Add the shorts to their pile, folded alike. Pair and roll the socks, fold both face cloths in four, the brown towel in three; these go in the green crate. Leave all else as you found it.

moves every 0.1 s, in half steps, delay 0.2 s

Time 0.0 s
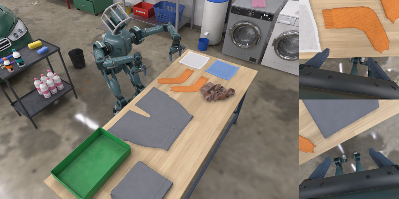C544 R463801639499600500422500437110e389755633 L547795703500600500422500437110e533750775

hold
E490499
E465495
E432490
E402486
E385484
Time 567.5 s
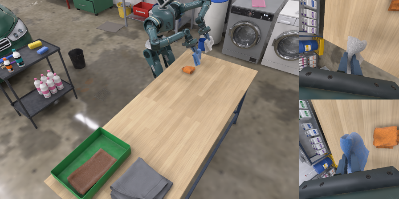C544 R594779692547582466433557548011e500743678 L634778748546582466434557548010e635716834

hold
hold
R500500500502502499500
hold
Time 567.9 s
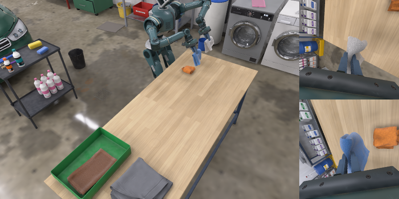C544 R593779692546582466434557548011e500743678 L634778747546582466434557548010e635716834

hold
hold
hold
hold
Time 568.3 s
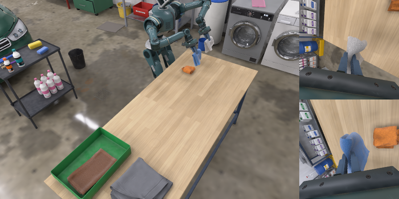C544 R593779692546582466434557549011e500743678 L634778747546582466434557548010e635716834

hold
hold
hold
hold
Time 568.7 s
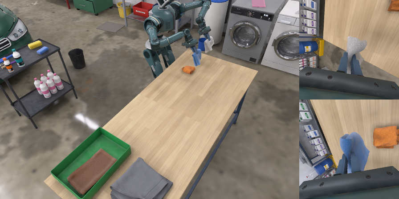C544 R593779692546582466434557549011e500743678 L634778747546582466434557548010e635716834

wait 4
B500499500
B500498500
L500500500 B500497500
B500496500
B500494500
B500493500
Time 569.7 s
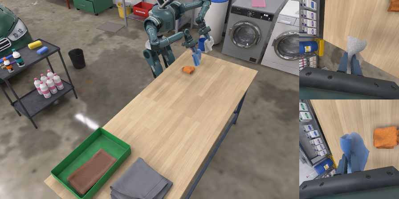C544 R593779691546582466434557549011e500743677 L633778747546582466434557548010e634716834

B500492500
B500492500
B500491500
B500489500
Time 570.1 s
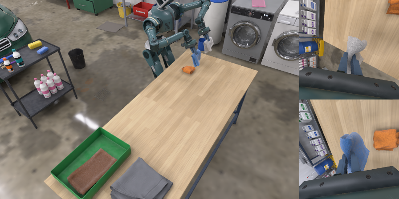C544 R591779689546582466434557549011e498743675 L632778745546582466434557548010e633716832

B500488500
B500487500
B500486500
B500485500
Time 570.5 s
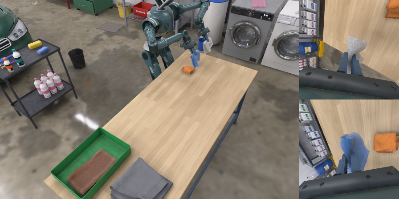C544 R588779686546582466434557549011e495743672 L629778741546582466434557548010e630716828

B500484500
B500483500
B500483501
B500482501
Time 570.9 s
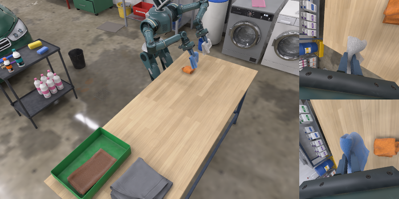C544 R585779680546582466434557549011e492743666 L625778736546582466434557548010e626716823

B500480500
B499479500
B499478500
R500498500500500500500 B500477500
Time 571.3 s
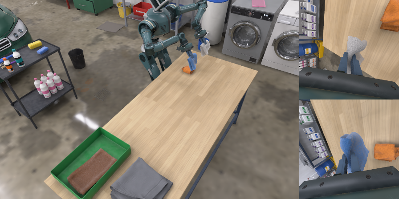C544 R580779674546582466434557548011e487743660 L620778730546582466434557548010e621716817

B500477500
R500500500 B500476500
B500475500
B500474500
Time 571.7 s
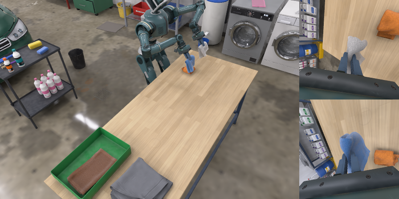C544 R574779666546582466434557548011e481743652 L614778722546582466434557548010e615716809

B500473500
B500472501
B500472501
B500471500
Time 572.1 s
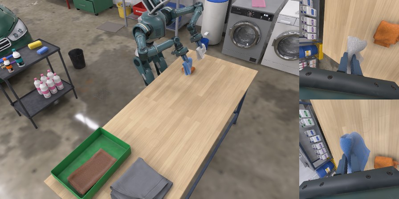C544 R567779658546582466434557548011e474743643 L607778713546582466434557548010e608716800

B500470500
B500469500
B500468500
B500468500
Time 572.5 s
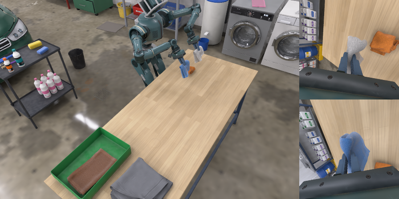C544 R560779648546582466434557548011e467743633 L600778703546582466434557548010e601716790

B499467500
B499467500
B500465501
B500465501
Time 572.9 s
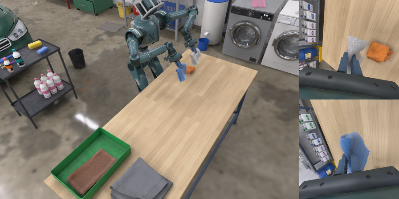C544 R551779637546582466434557548011e458743622 L591778692546582466434557548010e592716779

B500464500
B500464500
B500464500
B500464500
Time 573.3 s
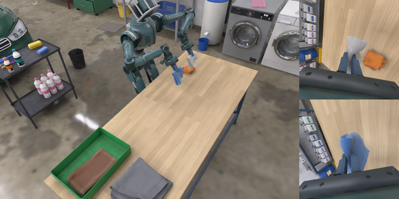C544 R542779625546582467434557548011e449743610 L582778680546582466433557548010e583716767

B500463500
B500462501
B500461501
B500461500
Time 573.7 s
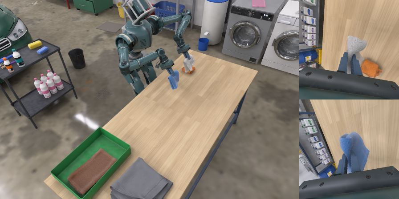C544 R532779612546582466434557548011e440743597 L573778667546582466433557548010e573716754

B499461500
B499461500
B500460500
B500459500
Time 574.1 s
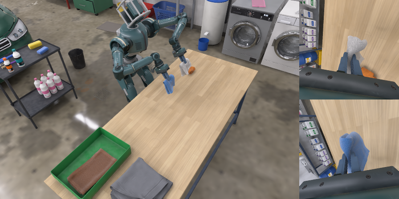C544 R522779598546582467433557548011e429743584 L562778654546582466433557548010e563716741

B500459501
B500459501
B500459500
B500459500
